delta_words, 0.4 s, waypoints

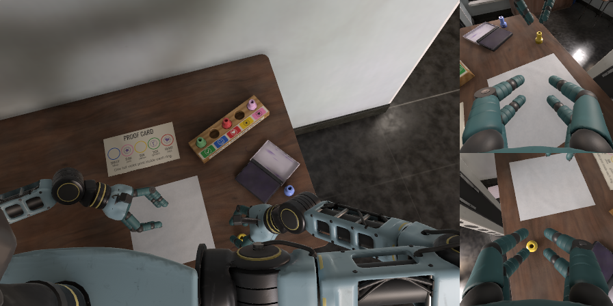R -39 916 146, -57 82 -2, -5 0 100, 23, tips 19 -19 131, 19 19 131, -19 19 131, -19 -19 131. L -249 918 190, 75 64 -16, -21 0 -98, 36, tips 18 26 131, 19 -26 131, -19 -26 131, -19 26 131. Base. Camera 998, -7 93 35, 100 7 0

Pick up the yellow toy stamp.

R right 6 down 11 near 11 tipaway 0 open 1i500500500m500500500r500501499 L away 1 close 1i500500500m500501500r500499500 B500500500
